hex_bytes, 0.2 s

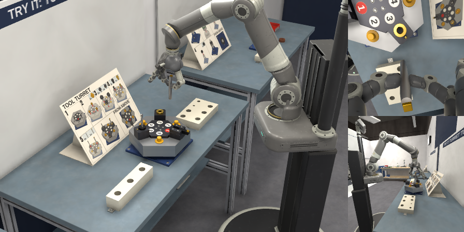R -12 1096 2029, -5 100 5, -72 -7 69, 9, tips 0 -20 157, 30 103 174, 0 13 159, -30 95 176. Base. Camera 2133, 0 53 85, 100 -1 0

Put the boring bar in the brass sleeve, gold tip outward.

9DF7CA8197FD82D4FCFFF800800800800800800800800800800800800800800800
